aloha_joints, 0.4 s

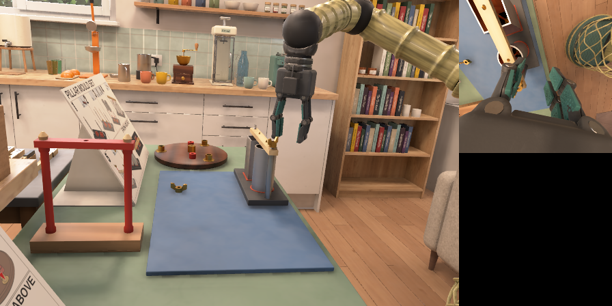R joints 119 30 71 108 113 79 -1, 665 -15 187, 1 0 -100, -96 29 0, 48. Torso joints 530. Camera 693 849 378, 13 -95 -28, -99 -15 7
[2.078, 0.530, 1.238, 1.893, 1.964, 1.382, -0.025, 0.43, 0.530]

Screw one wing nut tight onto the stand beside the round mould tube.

[2.054, 0.473, 1.280, 1.896, 1.966, 1.392, -0.134, 0.43, 0.530]
